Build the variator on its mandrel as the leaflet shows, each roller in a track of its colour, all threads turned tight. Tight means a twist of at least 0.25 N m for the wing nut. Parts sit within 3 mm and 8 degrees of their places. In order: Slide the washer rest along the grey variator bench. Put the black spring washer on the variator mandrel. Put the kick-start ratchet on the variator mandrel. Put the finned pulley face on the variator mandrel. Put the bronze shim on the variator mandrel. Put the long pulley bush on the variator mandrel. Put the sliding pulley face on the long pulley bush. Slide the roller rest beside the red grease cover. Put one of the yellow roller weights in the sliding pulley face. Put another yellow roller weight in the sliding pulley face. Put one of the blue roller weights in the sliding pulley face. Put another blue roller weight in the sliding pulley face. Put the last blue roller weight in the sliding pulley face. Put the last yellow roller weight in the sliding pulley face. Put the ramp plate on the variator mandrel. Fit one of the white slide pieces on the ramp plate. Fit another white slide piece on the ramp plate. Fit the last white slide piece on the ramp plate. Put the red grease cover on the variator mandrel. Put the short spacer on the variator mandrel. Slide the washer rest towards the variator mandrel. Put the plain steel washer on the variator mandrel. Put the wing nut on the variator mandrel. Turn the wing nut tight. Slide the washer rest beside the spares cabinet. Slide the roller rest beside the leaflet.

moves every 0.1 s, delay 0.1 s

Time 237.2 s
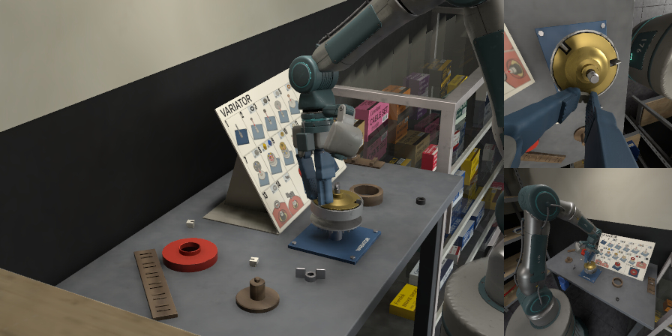C522 R535654577508596472556472422014e591536547

hold
R501499500
R501500500
R501501500
R501502499
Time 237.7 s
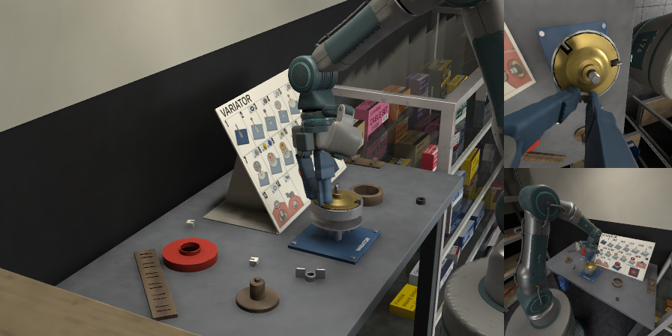C522 R535654577508596472556472422014e591536547

hold
hold
hold
R501500500500500500503
hold
R502499499
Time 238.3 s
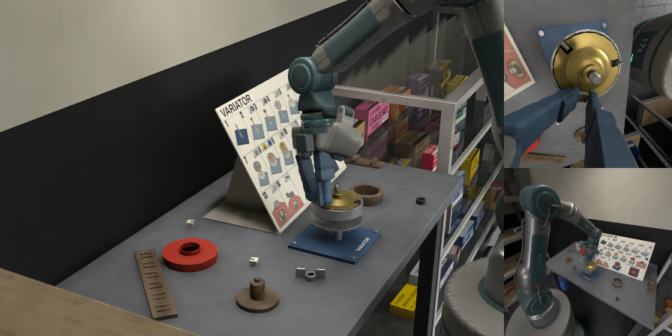C522 R535655577508596472556472422017e591536548

hold
hold
hold
R499490498
R497483497500498500500
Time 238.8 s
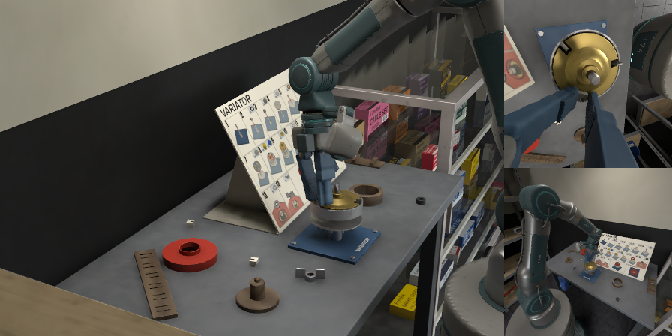C522 R536654577508596472556472422017e591536547

R494485496500488500500
R490495495501477500500
R485504494502468500500
R484509492502463500500
R482512492502460500500
